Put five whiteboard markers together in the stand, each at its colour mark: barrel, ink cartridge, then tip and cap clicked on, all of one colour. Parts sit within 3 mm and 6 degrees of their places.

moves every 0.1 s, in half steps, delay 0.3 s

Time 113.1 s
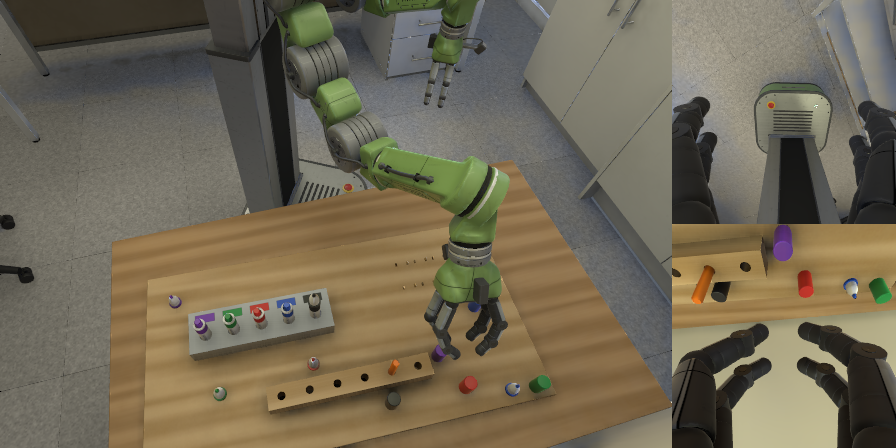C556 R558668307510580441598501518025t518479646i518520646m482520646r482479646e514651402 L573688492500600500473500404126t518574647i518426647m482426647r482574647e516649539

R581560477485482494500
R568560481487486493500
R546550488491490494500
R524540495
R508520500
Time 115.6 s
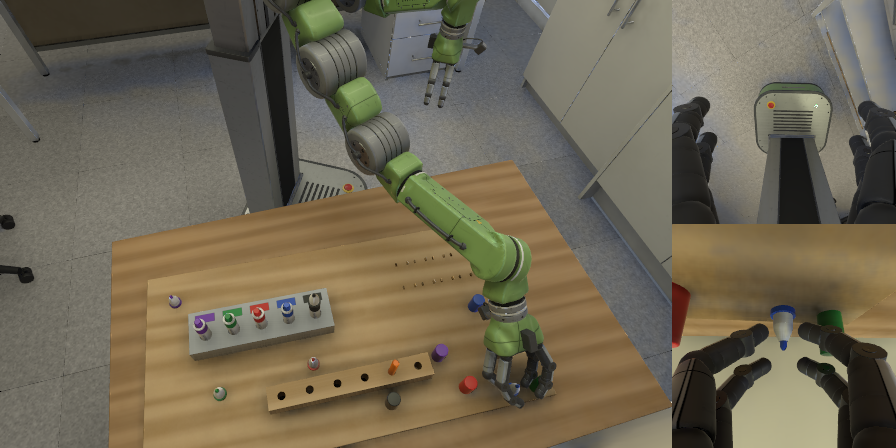C556 R585697296525569433594500535024t518480646i518520646m482520646r482480646e522649400 L573688492500600500473500404126t518574647i518426647m482426647r482574647e516649539

R497496503t500504500i500496500m500496500r500504500
Rt500504500i500496500
R498492502t501500500i500499500m500501500r500501500
R495480503t500504498i500492497m500495498r500507497
R486464507500504500500t500510496i500485494m500488495r500514494
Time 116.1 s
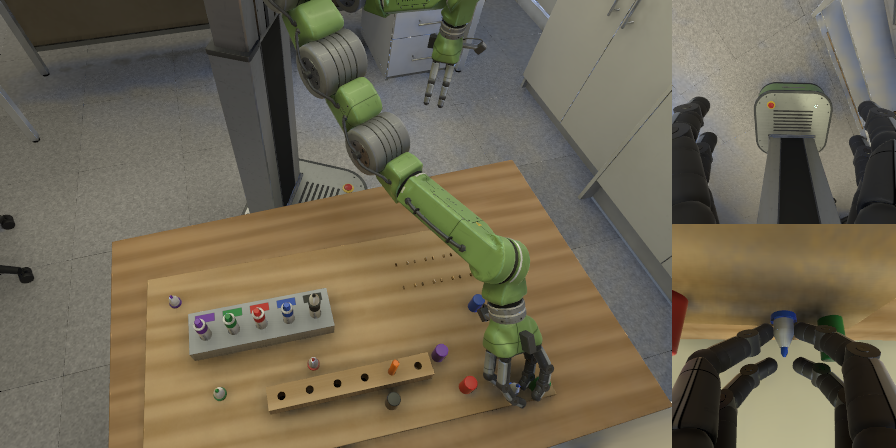C556 R585697296525569433594500535015t518485647i518516647m482515646r482486646e522649400 L573688492500600500473500404126t518574647i518426647m482426647r482574647e516649539

R462448514500512500500t500513494i500481491m500484493r500517492
R438438521500520500500i500482492r500511495
R419438524500530500500t500513495i500481492m500490496r500510496
R407442528500536502500
R401450529500540502500
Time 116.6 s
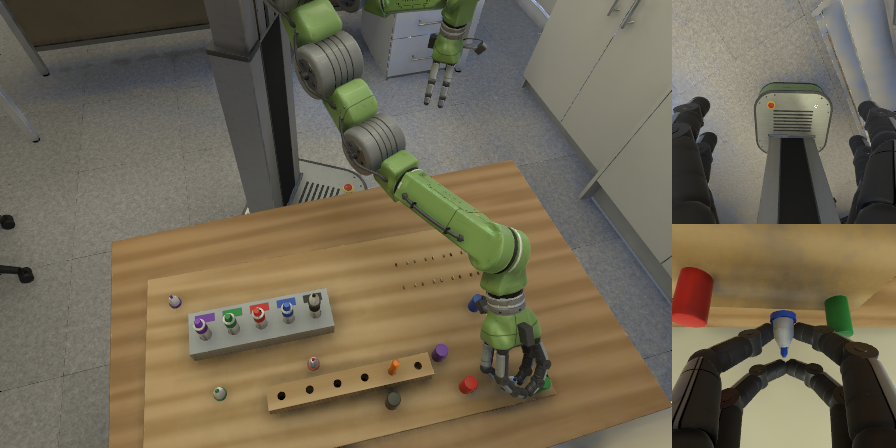C556 R578688298520569431596500528012t519486646i518514646m482507643r482496643e519653403 L573688492500600500473500404126t518574647i518426647m482426647r482574647e516649539

R399454530500540500500
R399456530500542500500
R399458530500542502500
R397460530502542502500
R394464531502540502500
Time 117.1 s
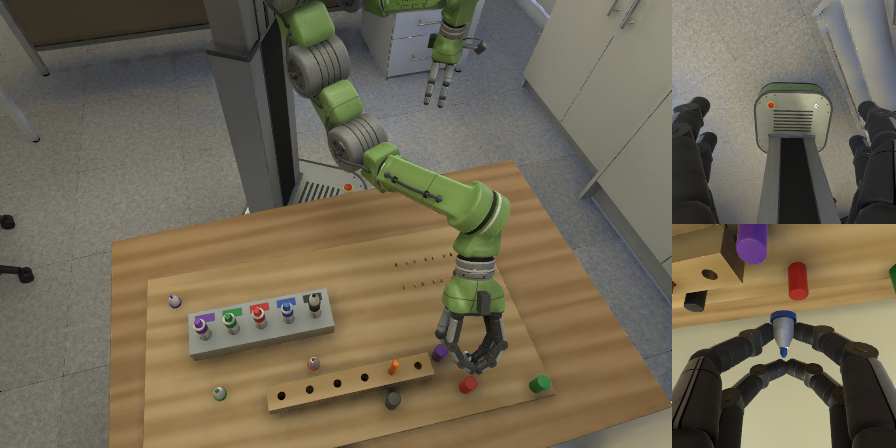C556 R553675305497569428600500496012t518486646i518514646m482507643r482496643e512659409 L573688492500600500473500404126t518574647i518426647m482426647r482574647e516649539

R394466531500540502500
R394470531500542502500
R394470531502542502500
R394474533502540502500
R392478533502540502500
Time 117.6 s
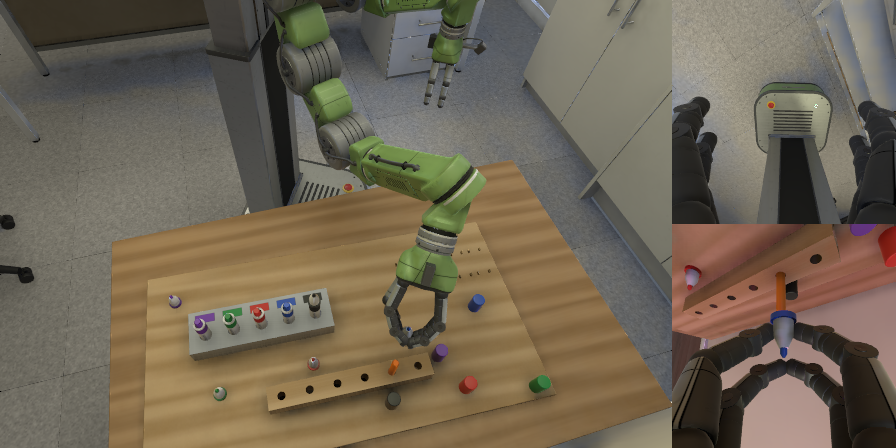C556 R526667313472569433592500462012t518486646i518514646m482507643r482496643e507660412 L573688492500600500473500404126t518574647i518426647m482426647r482574647e516649539

R390482532500542500500
R390486532500542500500
R392496533502540502500
R399510530502536502500
R412522527500528502500
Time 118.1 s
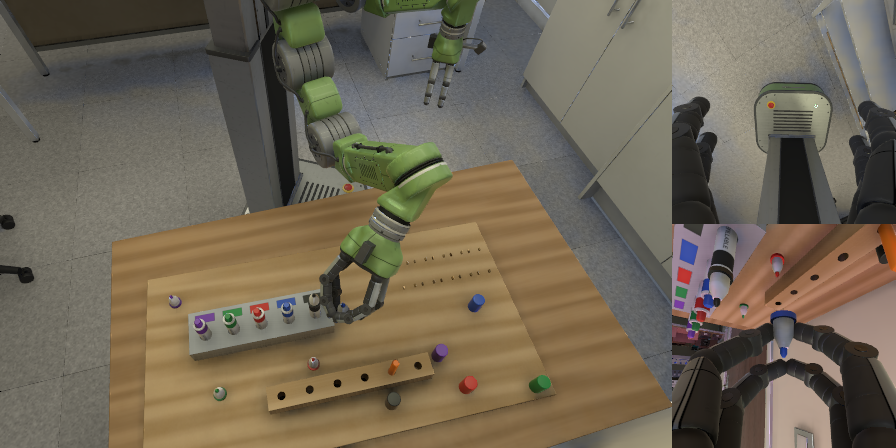C556 R498662321451569447574500433012t518486646i518514646m482507643r482496643e501661413 L573688492500600500473500404126t518574647i518426647m482426647r482574647e516649539

R440532519500518502500
R469532511
R488522506502504500500
hold
R500498502500500500500
